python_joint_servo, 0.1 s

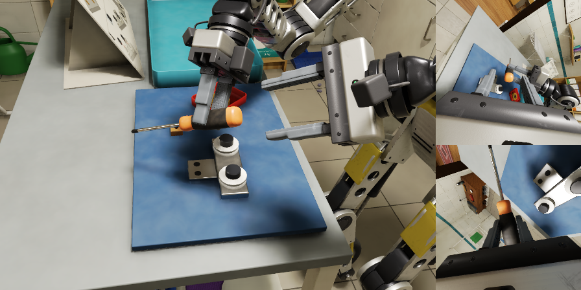R joints 45 5 -30 94 -141 86 98, 545 22 161, 42 54 -72, -66 -37 -66, 32. L joints 77 65 -77 126 -123 38 -98, 490 124 237, 67 -58 -47, -16 -73 66, 54. Torso joints 438. Camera 703 488 530, -27 -71 -65, -94 33 2
right.servo_j([0.789, 0.080, -0.530, 1.639, -2.455, 1.503, 1.718])
right.gripper.move(0.032)
left.servo_j([1.344, 1.131, -1.338, 2.197, -2.138, 0.655, -1.712])
left.gripper.move(0.054)
torso.move(0.438)

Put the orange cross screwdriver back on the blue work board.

right.servo_j([0.841, 0.060, -0.612, 1.599, -2.466, 1.562, 1.672])
right.gripper.move(0.022)
left.servo_j([1.374, 1.276, -1.308, 2.163, -1.832, 0.597, -1.831])
